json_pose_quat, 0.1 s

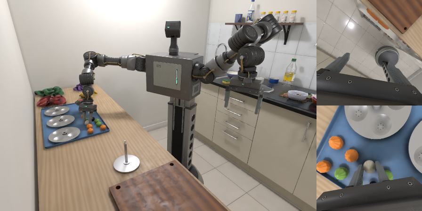R 509 -397 28, 29 11 -95, 34 -94 0, 35. L 388 527 320, 0 0 -100, 0 -100 0, 110. Base. Camera 1187 655 643, -76 -52 -39, -57 82 0
{"right": {"position": [0.509, -0.397, 0.028], "rotation": [0.028, -0.973, -0.172, -0.153], "gripper": 0.035}, "left": {"position": [0.388, 0.527, 0.320], "rotation": [0.000, 1.000, 0.000, 0.000], "gripper": 0.110}, "base": [0.000, 0.000, 0.000]}

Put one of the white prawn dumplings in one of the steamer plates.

{"right": {"position": [0.509, -0.398, 0.047], "gripper": 0.034}}
